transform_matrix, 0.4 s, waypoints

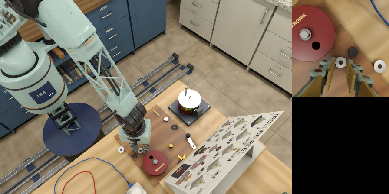R 750 203 34, 0 1 -100, -74 -67 0, 27. Camera 1101 30 1056, -45 31 -83, 65 75 -7
matrix: 0.671 -0.742 -0.002 0.750 -0.742 -0.670 0.007 0.203 -0.006 -0.004 -1.000 0.034; gripper: 0.027

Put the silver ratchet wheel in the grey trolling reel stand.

matrix: 0.670 -0.742 0.000 0.749 -0.742 -0.670 0.008 0.216 -0.006 -0.006 -1.000 0.103; gripper: 0.021
